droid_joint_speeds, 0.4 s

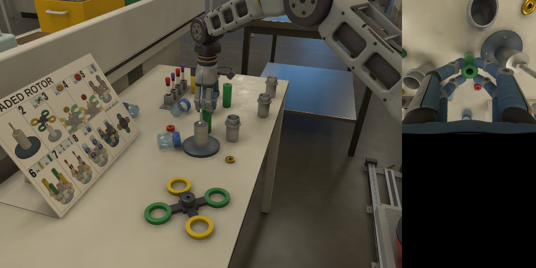R joints 34 54 63 0 63 -124, 884 -407 96, 0 0 -100, 0 100 0, 13, tips 18 -13 147, 18 15 147, -18 16 147, -18 -14 147. Torso joints 385. Base. Camera 595 547 601, 26 -81 -52, -95 -31 0

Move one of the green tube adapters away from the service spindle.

[0.01, -0.02, -0.01, 0.00, 0.03, -0.01, 1.00, 0.000, 0.019, -0.008, 0.000, -0.024, -0.012, 0.000, -0.026, -0.012, 0.000, 0.022, -0.009, 0.000, 0.000, 0.000, 0.000]
